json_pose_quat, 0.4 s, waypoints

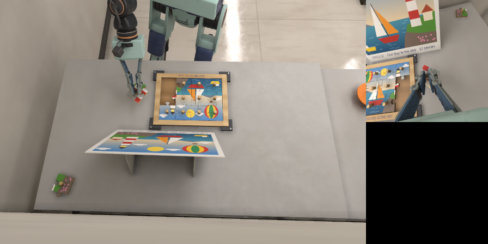R 448 1 91, 50 23 -84, 43 -90 1, 10. Base. Camera 775 331 895, -32 -15 -94, -39 92 -1
{"arm": {"position": [0.448, 0.001, 0.091], "rotation": [0.057, -0.934, -0.215, -0.280], "gripper": 0.010}, "base": [0.000, 0.000, 0.000]}

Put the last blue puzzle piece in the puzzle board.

{"arm": {"position": [0.414, 0.080, 0.086], "rotation": [0.124, -0.859, -0.426, -0.254], "gripper": 0.000}}
